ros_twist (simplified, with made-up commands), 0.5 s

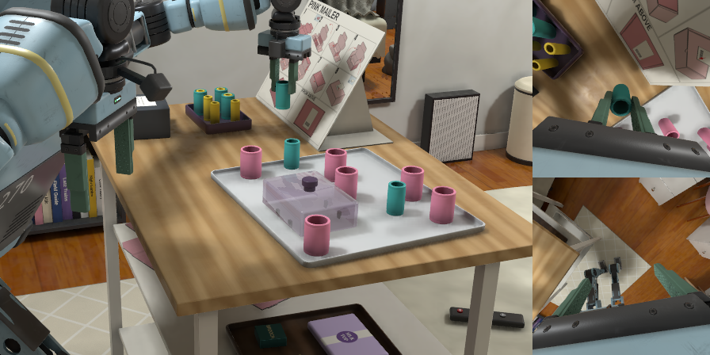R 360 -239 288, 0 0 -100, 0 -100 0, 110. L 337 705 138, 1 0 -100, 97 -23 1, 32. Base. Camera 805 -1110 698, -25 89 -38, 96 28 2

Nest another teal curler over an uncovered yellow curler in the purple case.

right_twist: {linear: {x: 0.000, y: 0.000, z: 0.000}, angular: {x: 0.00, y: 0.00, z: 0.00}}
right_gripper: {position: 0.110}
left_twist: {linear: {x: -0.195, y: 0.116, z: -0.003}, angular: {x: 0.00, y: 0.00, z: 0.00}}
left_gripper: {position: 0.030}
cmd_vel: {linear: {x: 0.000, y: 0.000}, angular: {z: 0.000}}
